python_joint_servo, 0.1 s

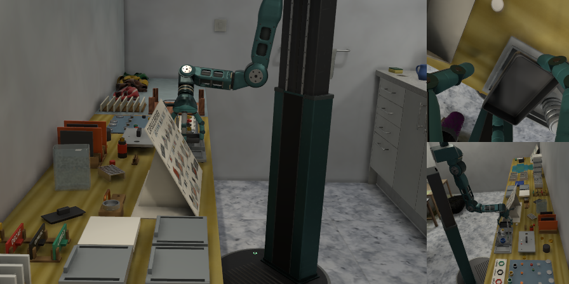R joints 39 1 93 49 -96 91, 378 -106 99, 9 13 -99, -57 -81 -16, 107, tips 0 -46 152, 59 34 153, -62 36 153. Torso joints 836. Base. Camera 1392 1504 620, -56 -78 -27, -82 57 3
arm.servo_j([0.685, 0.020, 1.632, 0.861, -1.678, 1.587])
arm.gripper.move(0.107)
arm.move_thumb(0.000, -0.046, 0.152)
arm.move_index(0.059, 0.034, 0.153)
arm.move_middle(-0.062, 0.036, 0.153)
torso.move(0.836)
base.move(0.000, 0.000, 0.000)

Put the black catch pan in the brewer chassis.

arm.servo_j([0.686, 0.017, 1.524, 0.852, -1.646, 1.468])
arm.gripper.move(0.092)
arm.move_thumb(0.000, -0.045, 0.152)
arm.move_index(0.035, 0.020, 0.153)
arm.move_middle(-0.037, 0.021, 0.154)
